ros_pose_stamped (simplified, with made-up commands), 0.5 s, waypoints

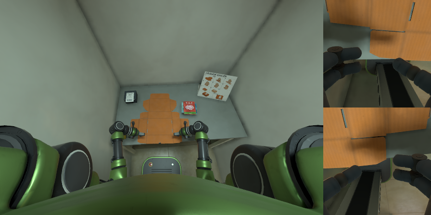R 337 -165 861, 4 7 -100, 1 -100 -7, 43, tips 0 -30 130, 12 29 131, -12 29 131. L 336 200 860, 4 -7 -100, 0 -100 7, 42, tips 0 30 129, 12 -29 130, -12 -29 130. Base. Head 0 60. Camera 98 0 1743, 50 0 -87, 0 -100 0
right_pose: {position: {x: 0.3375, y: -0.1647, z: 0.8607}, orientation: {x: -0.999, y: -0.003, z: -0.020, w: 0.035}}
right_gripper: {position: 0.0425}
right_thumb: {thumb_x: 0.0000, thumb_y: -0.0303, thumb_z: 0.1295}
right_index: {index_x: 0.0115, index_y: 0.0293, index_z: 0.1309}
right_middle: {middle_x: -0.0115, middle_y: 0.0293, middle_z: 0.1309}
left_pose: {position: {x: 0.3362, y: 0.2001, z: 0.8605}, orientation: {x: 0.999, y: 0.001, z: 0.019, w: 0.035}}
left_gripper: {position: 0.0419}
left_thumb: {thumb_x: 0.0000, thumb_y: 0.0302, thumb_z: 0.1290}
left_index: {index_x: 0.0115, index_y: -0.0288, index_z: 0.1305}
left_middle: {middle_x: -0.0115, middle_y: -0.0288, middle_z: 0.1305}
base: {forward: 0.0000, left: 0.0000, turn_left: 0.000}
head: {pan: -0.001, tilt: 1.047}

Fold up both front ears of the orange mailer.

right_pose: {position: {x: 0.3392, y: -0.1646, z: 0.7776}, orientation: {x: -0.999, y: -0.003, z: -0.001, w: 0.035}}
right_gripper: {position: 0.0424}
right_thumb: {thumb_x: 0.0000, thumb_y: -0.0299, thumb_z: 0.1296}
right_index: {index_x: 0.0115, index_y: 0.0294, index_z: 0.1308}
right_middle: {middle_x: -0.0115, middle_y: 0.0294, middle_z: 0.1308}
left_pose: {position: {x: 0.3354, y: 0.1965, z: 0.7779}, orientation: {x: 0.999, y: 0.006, z: 0.001, w: 0.035}}
left_gripper: {position: 0.0421}
left_thumb: {thumb_x: 0.0000, thumb_y: 0.0304, thumb_z: 0.1291}
left_index: {index_x: 0.0115, index_y: -0.0287, index_z: 0.1304}
left_middle: {middle_x: -0.0115, middle_y: -0.0287, middle_z: 0.1304}
